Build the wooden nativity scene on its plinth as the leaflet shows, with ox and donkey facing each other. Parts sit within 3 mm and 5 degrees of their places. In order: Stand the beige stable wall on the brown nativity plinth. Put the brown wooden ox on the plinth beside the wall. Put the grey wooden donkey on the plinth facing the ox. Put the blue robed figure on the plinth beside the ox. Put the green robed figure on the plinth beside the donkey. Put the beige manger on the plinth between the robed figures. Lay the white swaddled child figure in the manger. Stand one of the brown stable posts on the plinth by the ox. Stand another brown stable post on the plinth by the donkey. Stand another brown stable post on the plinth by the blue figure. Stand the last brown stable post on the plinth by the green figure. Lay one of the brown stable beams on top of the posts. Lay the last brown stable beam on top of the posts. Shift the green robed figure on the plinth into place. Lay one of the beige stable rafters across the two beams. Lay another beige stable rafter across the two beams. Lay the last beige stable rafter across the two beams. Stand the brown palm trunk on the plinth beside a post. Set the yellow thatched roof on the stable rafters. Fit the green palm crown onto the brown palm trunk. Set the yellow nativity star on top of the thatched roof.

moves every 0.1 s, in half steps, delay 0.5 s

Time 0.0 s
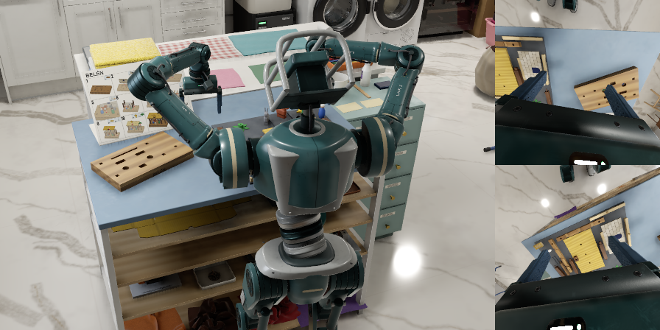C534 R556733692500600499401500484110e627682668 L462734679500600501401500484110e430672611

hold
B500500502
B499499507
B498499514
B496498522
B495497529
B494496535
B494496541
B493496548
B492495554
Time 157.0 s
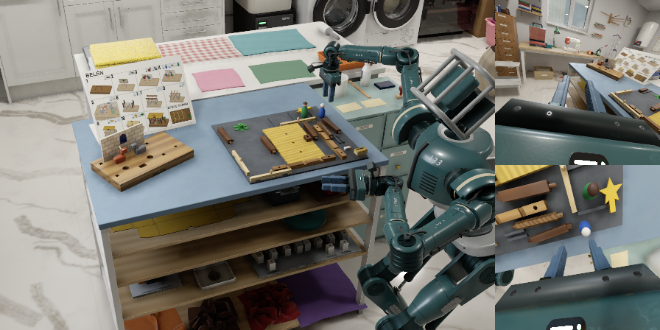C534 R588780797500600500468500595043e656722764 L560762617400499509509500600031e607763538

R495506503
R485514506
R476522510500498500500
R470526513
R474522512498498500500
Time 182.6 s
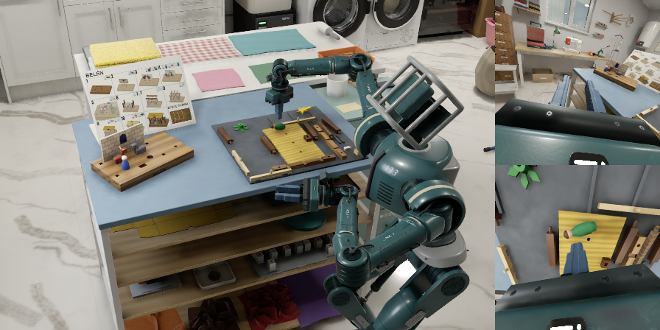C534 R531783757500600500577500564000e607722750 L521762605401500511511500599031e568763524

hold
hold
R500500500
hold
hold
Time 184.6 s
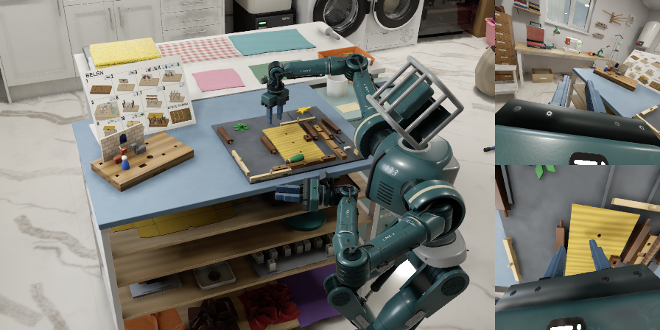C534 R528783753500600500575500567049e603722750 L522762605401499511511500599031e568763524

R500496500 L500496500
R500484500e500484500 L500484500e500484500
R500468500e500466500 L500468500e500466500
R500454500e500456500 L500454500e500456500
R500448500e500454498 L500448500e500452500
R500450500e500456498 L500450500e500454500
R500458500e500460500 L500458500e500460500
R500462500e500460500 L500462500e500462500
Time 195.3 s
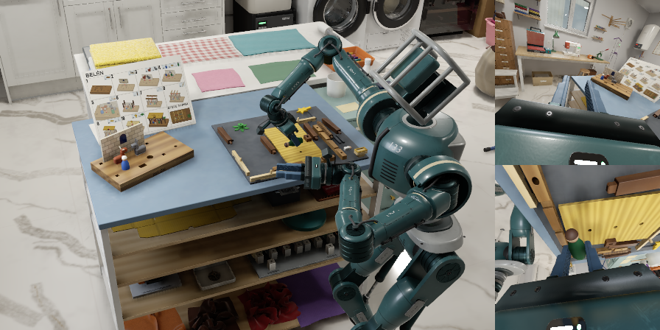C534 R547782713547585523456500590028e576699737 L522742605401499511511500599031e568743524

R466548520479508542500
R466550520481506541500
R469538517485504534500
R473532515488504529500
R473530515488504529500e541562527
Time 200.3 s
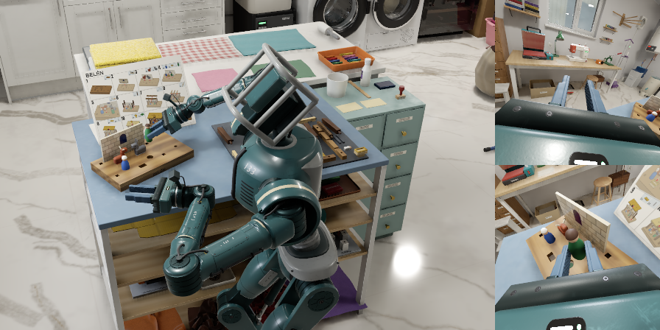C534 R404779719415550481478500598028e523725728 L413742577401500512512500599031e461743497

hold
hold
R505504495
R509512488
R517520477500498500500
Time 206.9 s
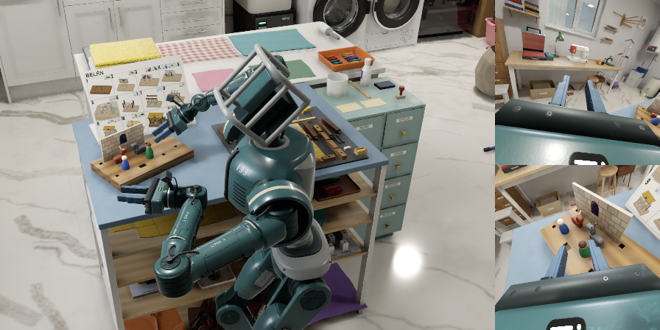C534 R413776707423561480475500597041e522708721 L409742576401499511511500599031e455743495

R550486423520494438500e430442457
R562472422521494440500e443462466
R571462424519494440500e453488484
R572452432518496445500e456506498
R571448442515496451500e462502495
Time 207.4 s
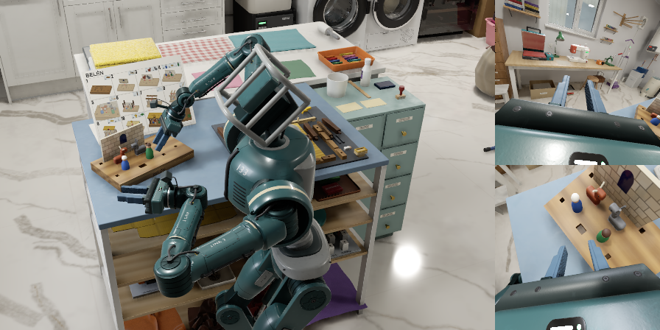C534 R418778694454588486471500596041e507691715 L409742576401499511511500599031e455743495

R559454455512496462500e468500493
R542466468508498473500e475498491
R524480480502498483500
hold
hold
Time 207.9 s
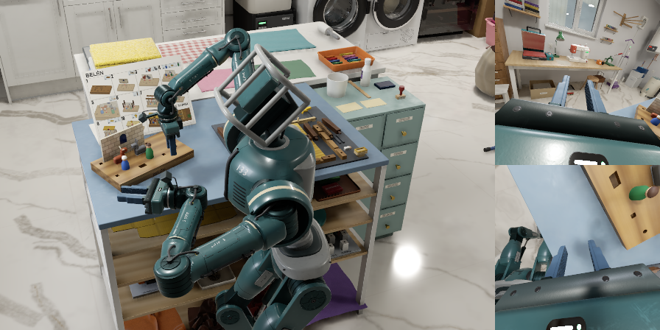C534 R436769674507600504466499594041e492682707 L409742576401500511511500599031e455743495

hold
B499500500
B496500500
B490499500
B484498500
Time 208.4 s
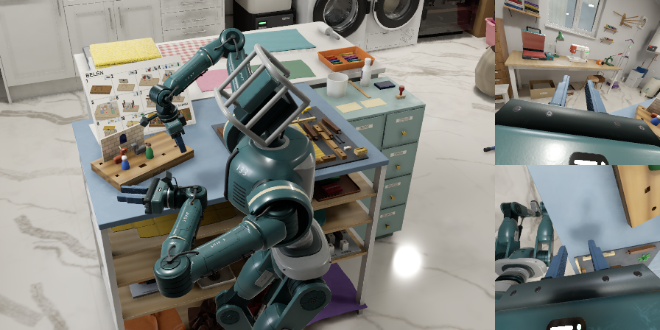C534 R444762668524597510464500593041e486681705 L409742576401500512512500599031e455743495

B477497501
B471496501
B466496501
B460495501
B455495501
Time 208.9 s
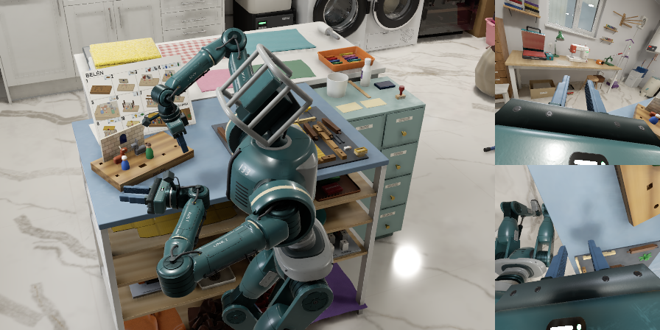C534 R447762669524597509464500593041e490681706 L413742577401500512512500599031e459743496

B450494501
B446493501
B442493501
B438493501
B435492501
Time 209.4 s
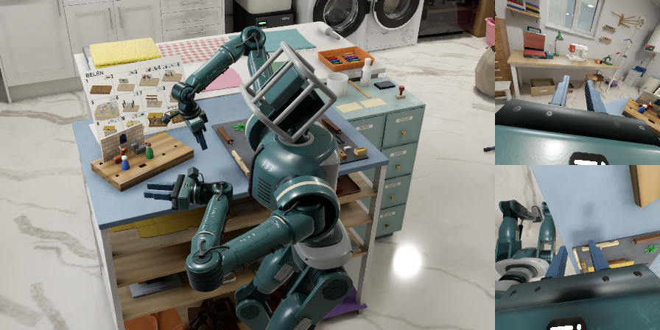C534 R464762674524597509463500593041e504681710 L429742581401500511511500599031e474743500

B432492502
B431492502
B429491502
B429491501
B428491501
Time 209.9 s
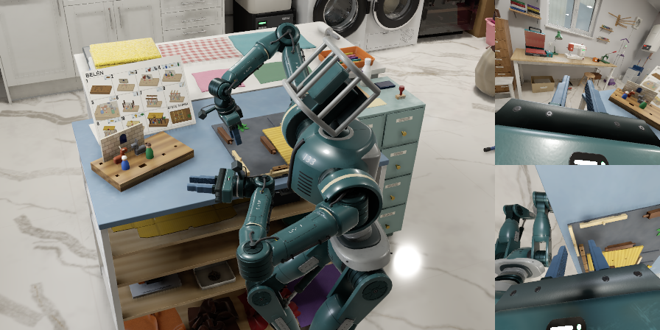C534 R494762682524597509463500593041e533681718 L460742589401499511511500599031e504743508

B429492501
B430492502
B431492502
B433492502
B436492501
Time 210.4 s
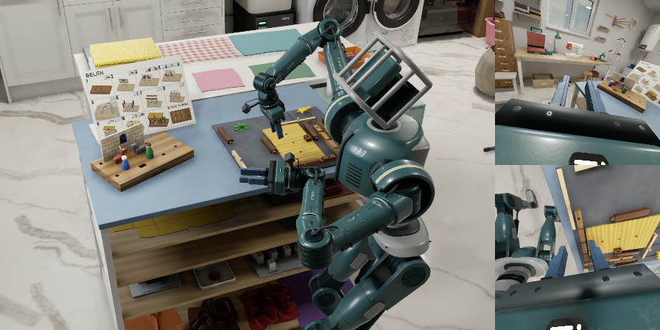C534 R535762694524597510462500593041e578681731 L502742601401499510510500599031e549743521

B439492501
B442493501
B447494501
B452494501
B456494501
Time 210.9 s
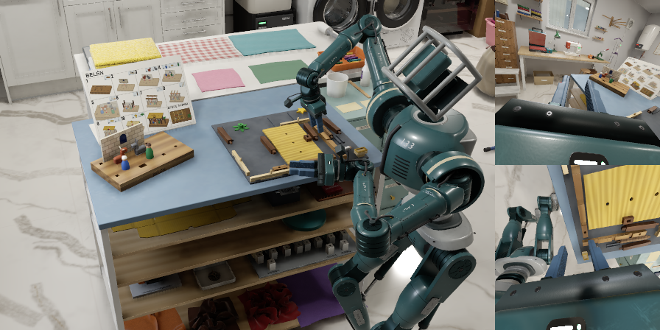C534 R568762703524597510462500592041e606681739 L535741610400499510510500600031e579743529

B461495501
B467496501
B473497501
B479498501
B486499500
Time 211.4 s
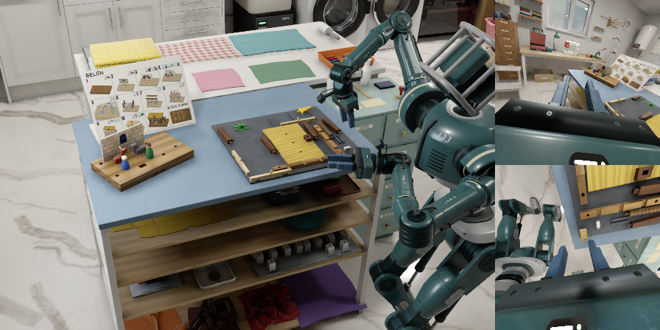C534 R596762711524597510461500592041e636681748 L564741618400499509509500600031e610743538

B492499500
hold
hold
hold
hold
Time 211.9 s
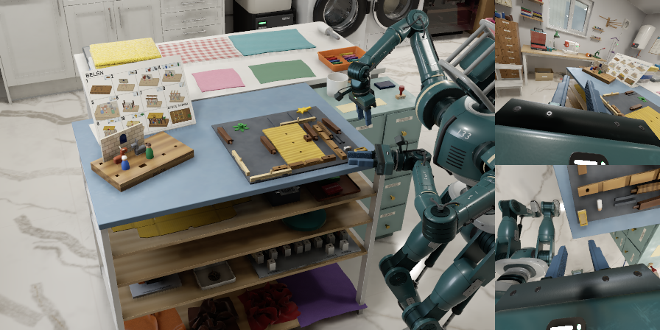C534 R612762716524597510461500592041e653681754 L580741622400499509509500600031e628743543

hold
R500502500 L500502500
R500514500e500514500 L500514500e500514500
R500530500e500530500 L500530500e500530500
R500544500e498542500 L500544500e500542500
R500550500e496544501 L500550500e500548500
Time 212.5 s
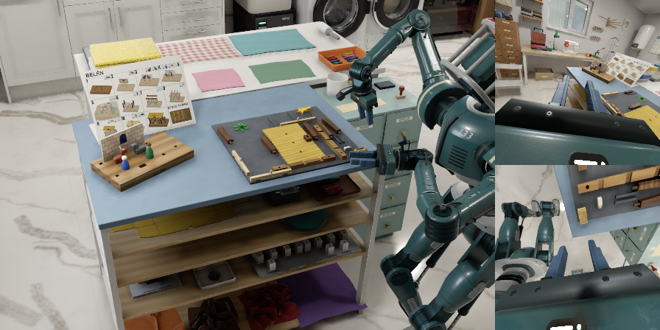C534 R612762716524597510461500592041e654681754 L580742622400499509509500600031e628743543

R500548500e498542500 L500548500e500546500
R500544500e500542500 L500544500e500542500
R500542500e500542500 L500542500e500540500
R500538500e502540500 L500538500e500540500
R500526500e506538499 L500526500e498534500
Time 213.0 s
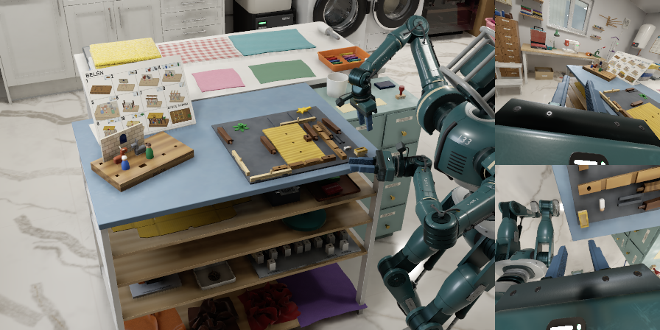C534 R612771716524597510461500592041e653689754 L580751622400500509509500600031e629752543

R498512500e506522499 L500512500
R500502500e502506500 L500502500
hold
hold
hold
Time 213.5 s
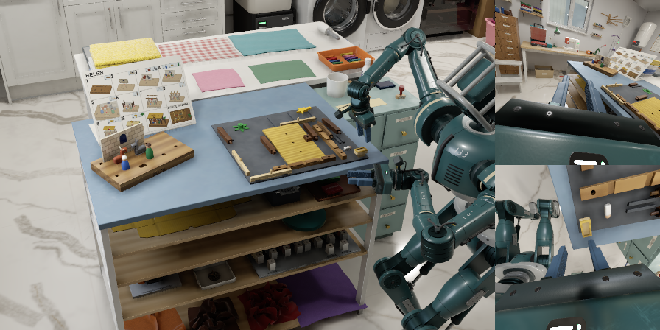C534 R612782716524597510461500592041e654701754 L580761622400499509509500600031e629762543

R499506506
R501514512
R501522520500502500500
R500526527
R499522523500502500500
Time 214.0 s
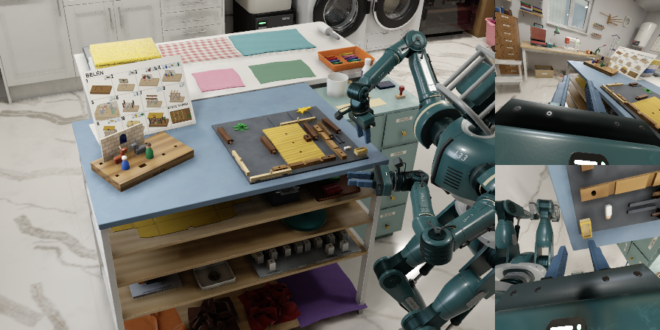C534 R612782716524597510461500592041e654701754 L580761622400499509509500600031e628763543

R500516516
R500508508 L500500500
hold
hold
hold
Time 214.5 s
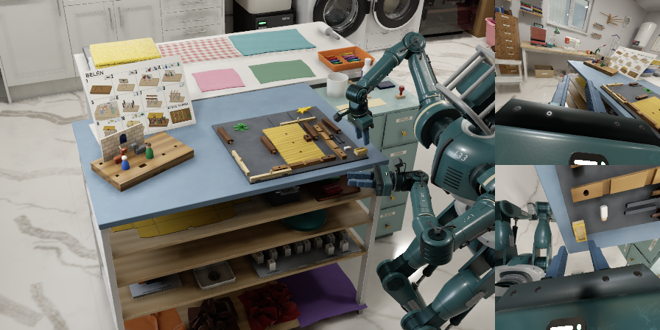C534 R612787721524597510462500593041e654704756 L580762622400499509509500600031e628763543

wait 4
R500510500500502500500
R498520500
R496532501
R496538501498502500500
R500536500
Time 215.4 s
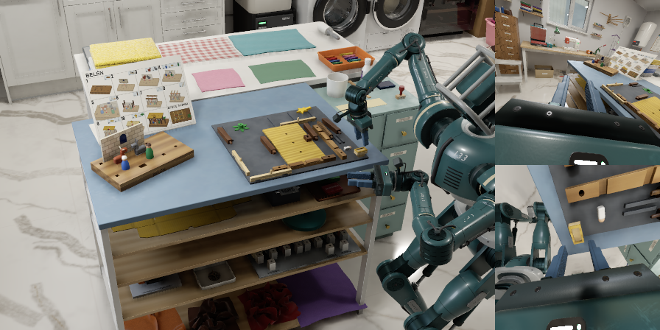C534 R612789722524597510463500593041e655705757 L580762622400499509509500600031e628763543

R500528500
R500518498
R500512500
hold
hold
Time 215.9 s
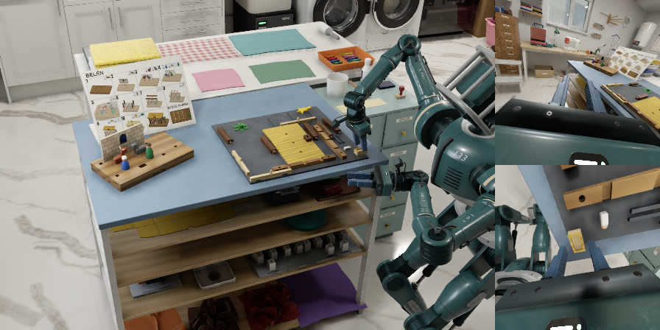C534 R612796722525597508464501593041e651707758 L580762622400500509509500600031e628763543

hold
R500500500500500500460
hold
hold
hold
hold
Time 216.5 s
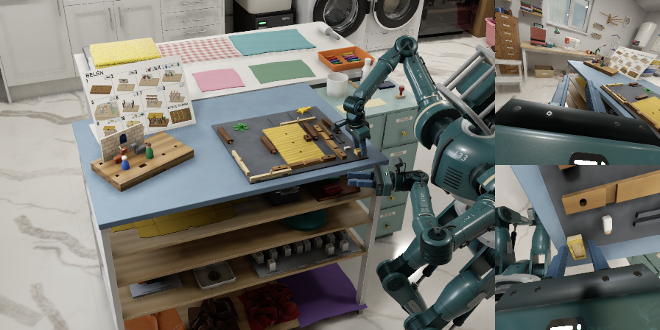C534 R612800722524597508464501593041e649708758 L580762622400499509509500600031e628763543

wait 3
R500492500
R498482500
R493470504500498500500
R482464510500494500500
R462464523500490500500
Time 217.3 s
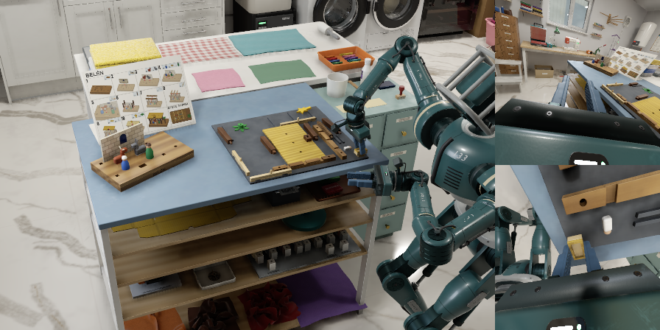C534 R612800722524597508464501593024e649708758 L580762622400499509509500600031e628763543

R442470534502486500500
R429478541502482500500
R422480545500480500500
R419480548500480502500
R419480548500480502500
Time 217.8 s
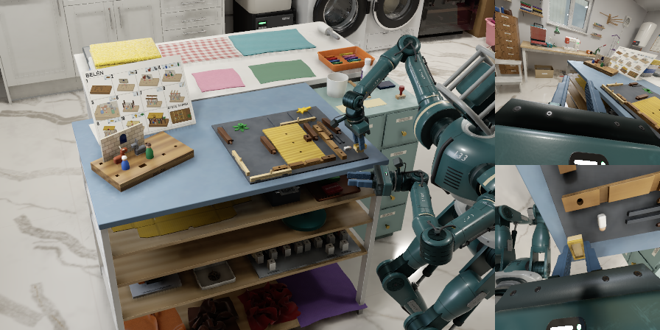C534 R610794723524597509462501593024e651707758 L580762622400499509509500600031e628763543

R418480546502480501500
R418482546502480501500
R422482543500480502500
R427484540500482500500
R446488531500486502500
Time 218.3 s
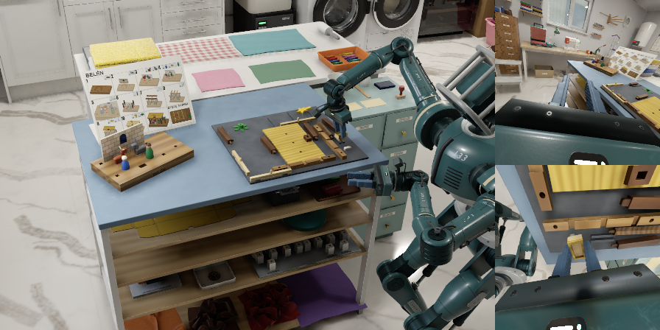C534 R591787735522597513448501585024e643709756 L580762622400500509509500600031e628763543

R464492521500490502500
R482494510
hold
hold
hold
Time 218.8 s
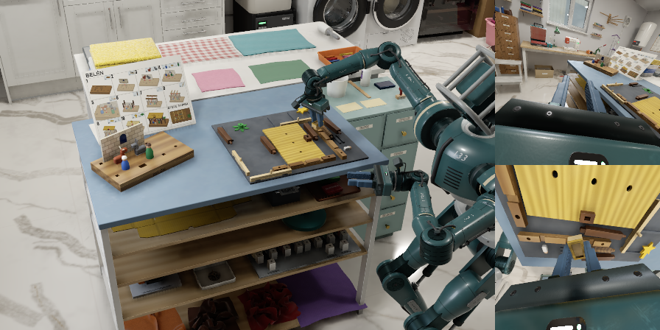C534 R567782748519597517432501573024e629712749 L580762622400500509509500600031e628763543

B502500500
B506501500
B512502500
B519502499
B526503499
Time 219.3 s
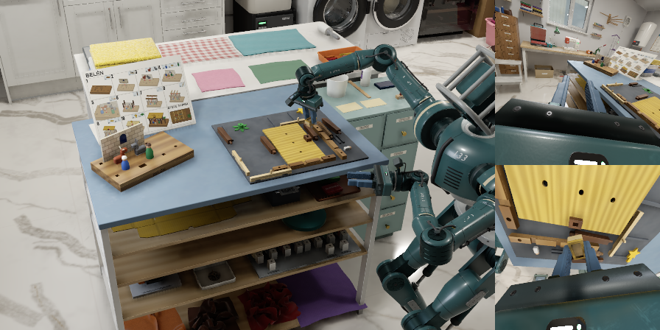C534 R564781750518597518430500571024e627713748 L580762622400499509509500600031e628763543

B531504499
B537505500
B542505499
B547506499
B552507499
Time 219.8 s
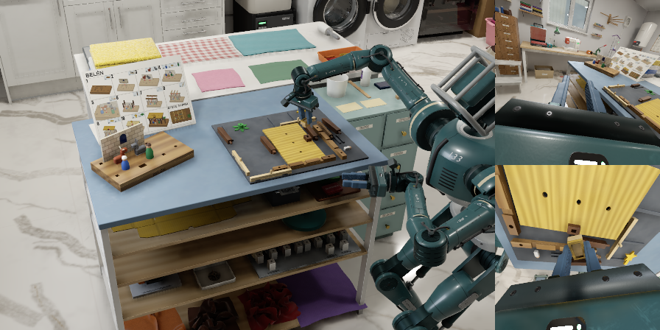C534 R557781748518597518430500571024e620713746 L572761620400499509509500600031e621763541

B557507499
B560507498
B563508498
B566508499
B569509499
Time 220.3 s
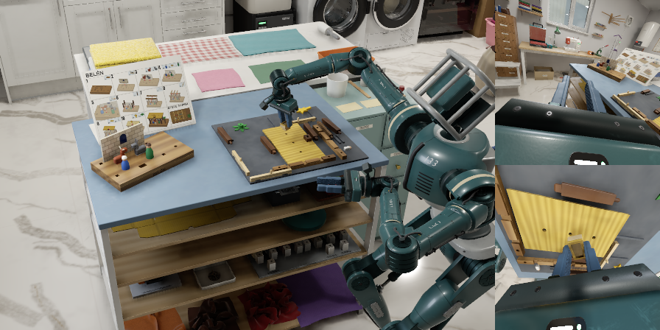C534 R534781741518597518430500572024e597713739 L549761613400499509509500600031e597763534

B570509498
B571509498
B571509498
B571509499
B571509499
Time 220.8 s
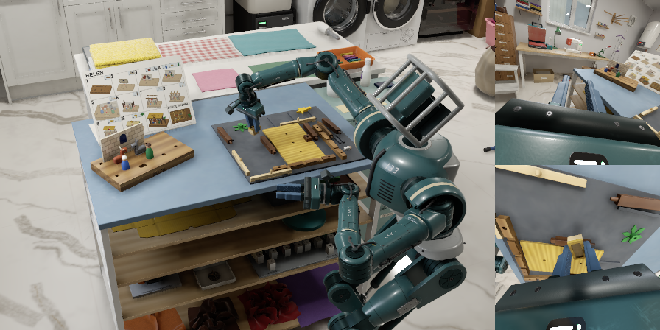C534 R504781732518597518430500572024e571713731 L519761605400499510510500600031e570763526

B570509498
B568508498
B565508499
B562508499
B558507498
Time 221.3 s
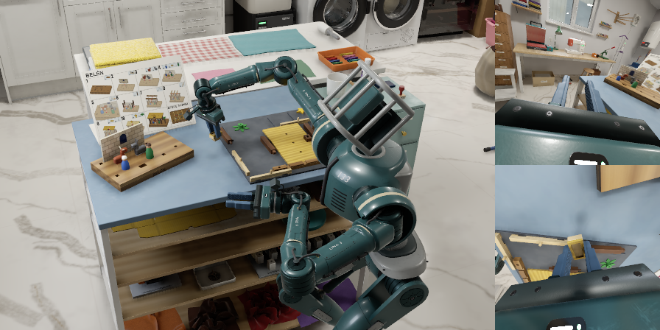C534 R467781721518597518431500572024e534713720 L480762594401500510510500599031e532763515

B555507498
B551506499
B546506499
B540505499
B534504499
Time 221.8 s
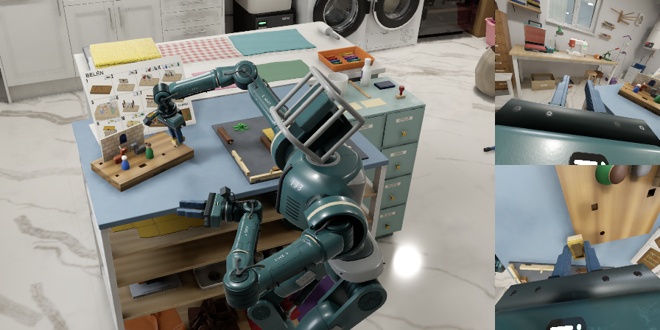C534 R432781712518597517431500573024e499713710 L445762584401500511511500599031e495763505

B529504500
B523503500
B517502500
B510501500
hold
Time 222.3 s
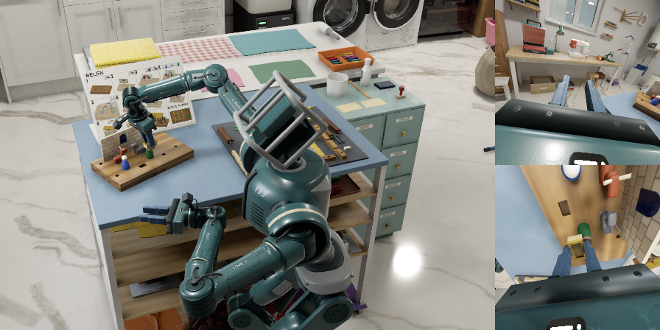C534 R406781705519597517432500573024e470713702 L419762577401500512512500599031e465763497

hold
hold
hold
hold
R503504493
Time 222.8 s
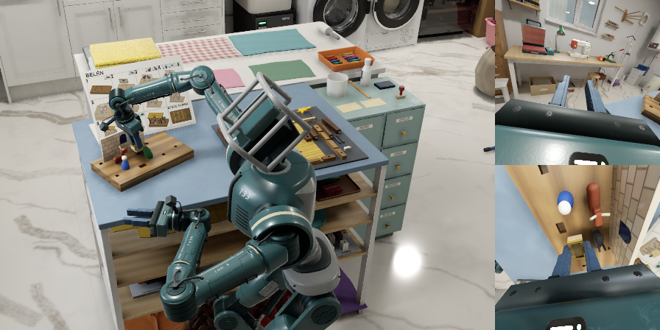C534 R398781703519597517432500573024e462713700 L411762575401500512512500599031e458763495

R507512486
R512520479
R516526474
R514528472
R511528477
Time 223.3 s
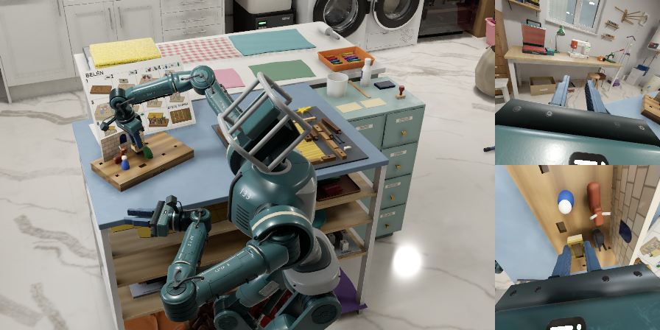C534 R399781702518597517432500573024e462713700 L411762575401499512512500599031e458763495

R507524486
R503520495
R502514500
R500510500
hold
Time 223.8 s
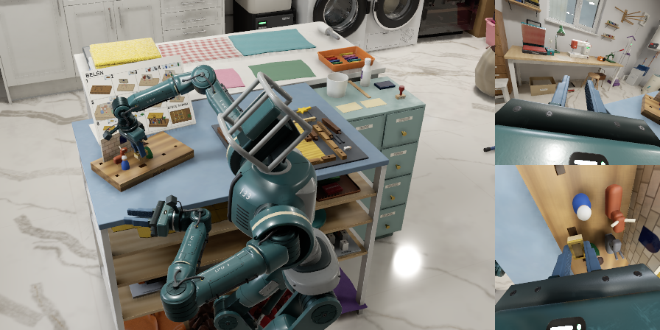C534 R402788696518597518432500573024e463712700 L411762575401499512512500599031e458763495

hold
hold
hold
hold
hold
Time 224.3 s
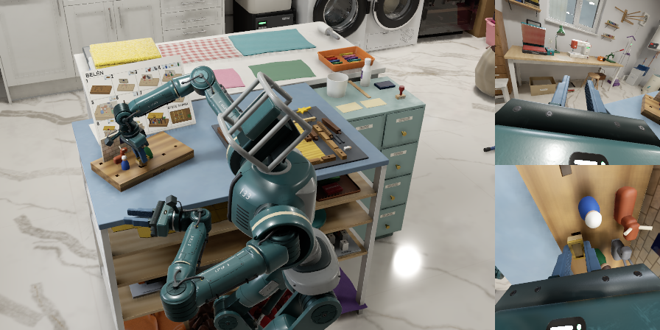C534 R403792695519597517432500573024e462713701 L411762575401499512512500599031e458763495

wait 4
R500502500
R500504500500498498500
R499506502
R498506500
R500510500
R500512500
R500512500
R502510500
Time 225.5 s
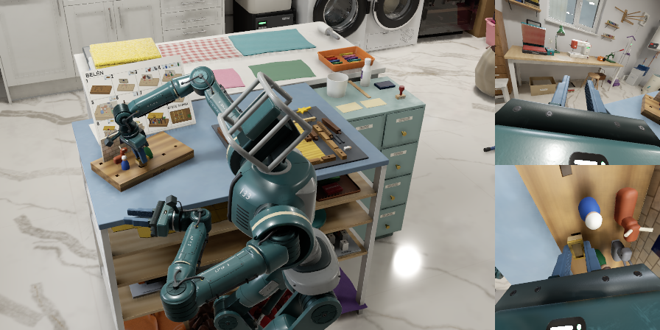C534 R403792695519597517431501573024e462714700 L411762575401499512512500599031e458763495

R502510500
R500510502
R500510502
hold
hold
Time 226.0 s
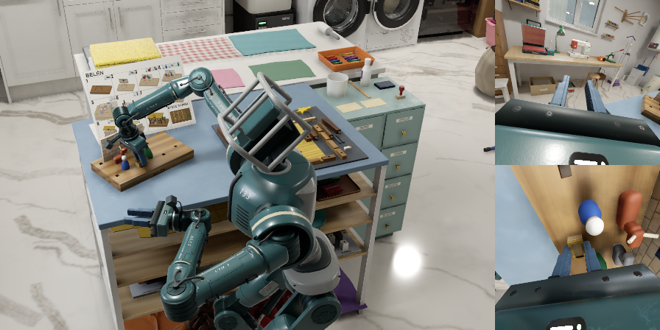C534 R403795695519597517431501573024e461715700 L411762575401500512512500599031e458763495

R500504500500500500510
R500504500500500500509
hold
hold
hold
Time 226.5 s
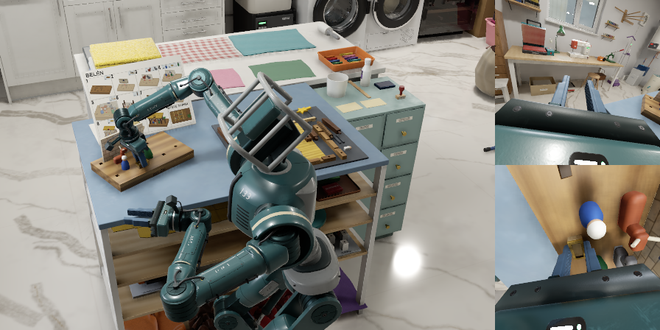C534 R403796695519597517431500573024e461715701 L411762575401499512512500599031e458763495

hold
R500492500
R500482500
R500470500
R502460500500502500495
R507458496
R519462492499506502500
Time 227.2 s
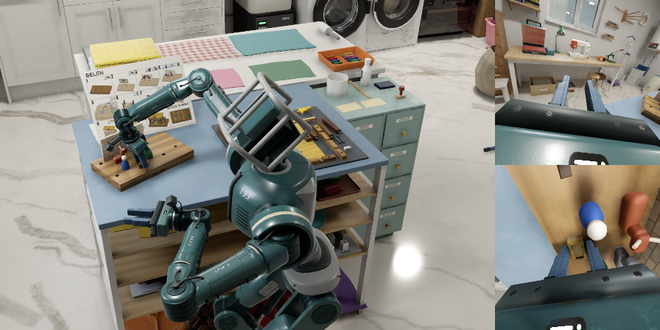C534 R403796695519597517431501573033e461715701 L411762575401499512512500599031e458763495

R543476480494512508500
R565490469490518511500
R577498462489522513500
R585502458489526515500
R585504458490528517500
